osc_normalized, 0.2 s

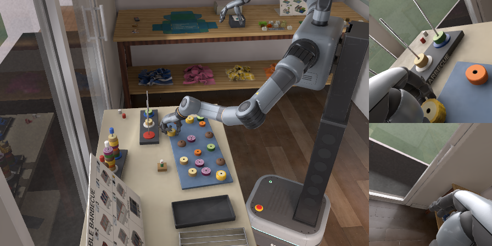R 542 -270 393, 0 0 -100, 100 0 0, 96, tips 17 -13 122, 29 106 123, 6 107 125, -18 107 121. L 593 345 29, 0 0 -100, -99 -12 0, 38, tips 17 -20 123, 26 -74 124, 6 -74 124, -13 -40 64. Base. Camera -119 1554 1121, 38 -71 -60, -89 -46 -1

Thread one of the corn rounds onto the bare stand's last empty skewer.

[0.000, 0.000, 0.000, 0.000, 0.000, 0.000, -1.00, 0.000, 0.000, 0.000, 0.000, 0.000, 0.000, 0.000, 0.000, 0.000, 0.000, 0.000, 0.000, 0.006, 0.003, 0.120, 0.000, 0.000, 0.000, 0.53, 0.000, 0.000, 0.000, 0.000, 0.009, 0.000, 0.000, 0.000, 0.000, 0.000, 0.000, -0.015, 0.000, 0.000, 0.000]
